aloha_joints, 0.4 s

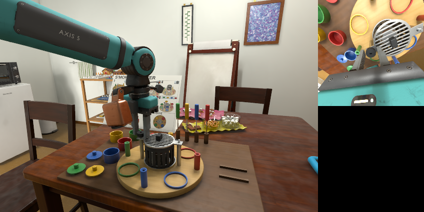R joints 22 -12 119 0 72 167, 490 -176 125, 0 0 -100, -16 -99 0, 35. Camera 36 -459 359, 87 41 -27, 42 -91 -3
[0.392, -0.202, 2.078, 0.006, 1.262, 2.909, 0.32]

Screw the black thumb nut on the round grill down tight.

[0.393, -0.201, 2.078, 0.006, 1.263, 2.827, 0.30]
